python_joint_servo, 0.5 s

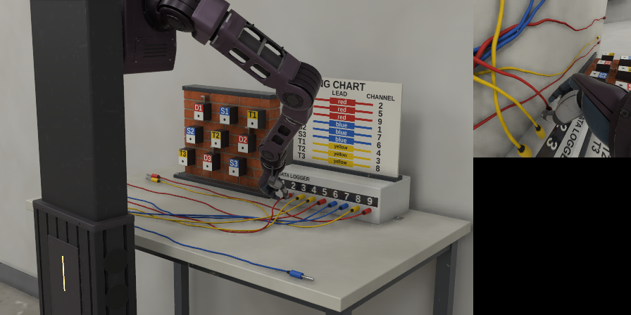R joints 51 34 -107 82 7 -20 -7, 471 -89 39, 66 -17 -73, -10 95 -31, 9, tips 13 24 104, 13 56 106, 5 35 60, -8 34 55, -19 33 48. Torso joints 872. Base. Camera -913 -1335 561, 68 70 -22, 72 -70 0
arm.servo_j([0.882, 0.594, -1.864, 1.438, 0.114, -0.357, -0.130])
arm.gripper.move(0.009)
arm.move_thumb(0.013, 0.024, 0.104)
arm.move_index(0.013, 0.056, 0.106)
arm.move_middle(0.005, 0.035, 0.060)
arm.move_ring(-0.008, 0.034, 0.055)
arm.move_little(-0.019, 0.033, 0.048)
torso.move(0.872)
base.move(0.000, 0.000, 0.000)

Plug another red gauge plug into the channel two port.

arm.gripper.move(0.000)
arm.move_thumb(0.013, 0.031, 0.104)
arm.move_index(0.014, 0.044, 0.105)
arm.move_middle(0.005, 0.036, 0.062)
arm.move_little(-0.018, 0.033, 0.050)
